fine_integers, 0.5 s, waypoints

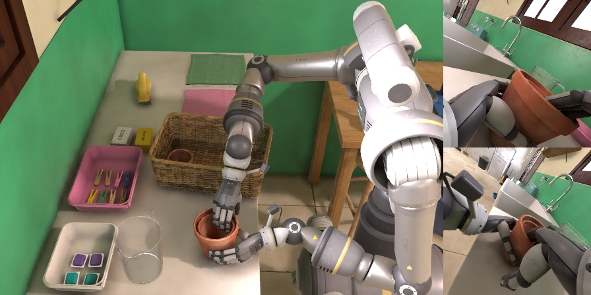R 503 110 68, -6 13 -99, 35 93 10, 60, tips 12 4 104, 16 80 105, 3 74 105, -10 75 102, -22 80 90. L 536 168 52, 90 -39 -21, -40 -92 -2, 81, tips 11 16 101, 20 -91 102, 4 -86 105, -10 -85 102, -23 -84 88. Camera 506 969 1077, 2 -76 -65, -100 -4 0
50289,10968,6788,-5457,-30092,-1759,5992,1239,426,10421,1604,7968,10484,301,7388,10526,-1042,7458,10239,-2247,7979,8989,53627,16835,5238,22142,-4805,18023,8060,1074,1594,10100,1964,-9052,10229,401,-8611,10549,-1004,-8451,10248,-2283,-8363,8806

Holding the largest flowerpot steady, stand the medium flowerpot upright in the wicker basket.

49803,10135,8472,-5475,-30010,-1884,4490,1245,425,10422,1961,5425,10342,305,7374,10529,-1044,7388,10239,-2593,8058,8983,53883,17598,5121,22207,-4574,17983,7566,1411,-1817,10487,1711,-7249,10636,353,-7413,10556,-999,-7950,10343,-2318,-8455,8706
